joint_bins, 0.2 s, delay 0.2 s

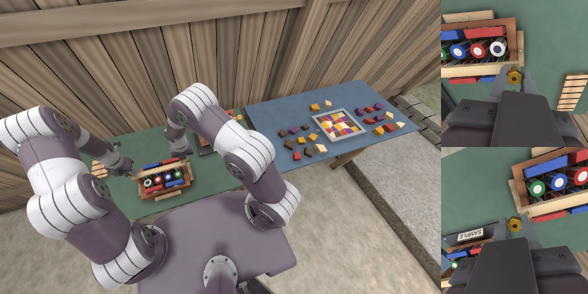R joints -32 42 18 93 -1 26 -140, 413 32 182, 1 -1 -100, 11 99 -1, 27. L joints 18 38 22 100 0 20 147, 421 303 174, -1 0 -100, 26 97 -1, 29. Torso joints 881. Base. Camera 8 -19 902, 50 -16 -85, -31 -95 0

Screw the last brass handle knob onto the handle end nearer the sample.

127 131 128 125 129 129 125 57 128 128 128 128 128 128 128 51 128 128 128 128
